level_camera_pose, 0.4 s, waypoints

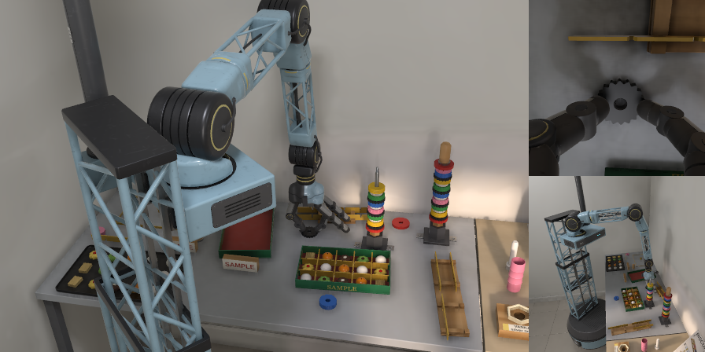R 75 1219 1700, 2 100 1, 99 -2 -13, 28, tips 0 -20 176, 30 125 157, 0 31 178, -30 124 157. Base. Camera 2009, -3 51 86, 100 6 0
R519805675502600501599498487028t500500500i500500500m500500500r500500500 B500500500

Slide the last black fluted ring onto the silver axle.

R519797673502600500599498487013t500508497i500489509m500487496r500487510
